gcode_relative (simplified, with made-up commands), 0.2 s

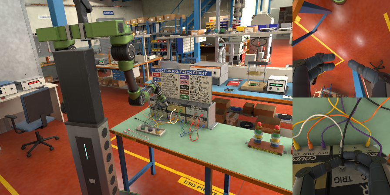R 579 -298 122, 23 6 -97, 19 98 11, 4, tips 0 -8 126, 12 12 130, -12 13 131. L 372 319 135, 25 11 -96, -42 91 0, 27, tips 0 23 129, 12 -21 131, -12 -21 131. Base. Camera -1069 -805 838, 88 35 -33, 34 -94 -9

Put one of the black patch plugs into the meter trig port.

T1 G91 G1 X4.7 Y-0.9 Z0.2 A0.0 B0.0 C0.0 S0.0
T2 G91 G1 X0.0 Y0.0 Z0.0 A0.0 B0.0 C0.0 S26.8
